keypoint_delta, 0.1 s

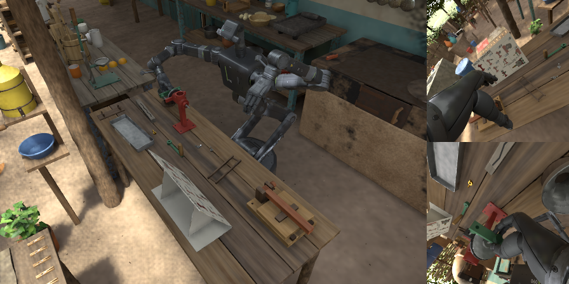R -316 971 1548, 59 2 -81, -2 100 1, 18, tips 15 30 124, 24 63 125, 6 64 125, -10 43 56, -22 42 51. L 150 774 1089, 0 100 0, 81 0 59, 96, tips 15 12 123, 21 -106 124, 4 -106 125, -13 -107 122, -28 -104 102. Base. Camera 1171, -3 67 74, 100 5 0

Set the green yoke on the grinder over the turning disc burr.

R505500495499514499500485499t503525490i498487495m500487495r500499500l500500500 L500500500500500500500500500t500500500 B500500500
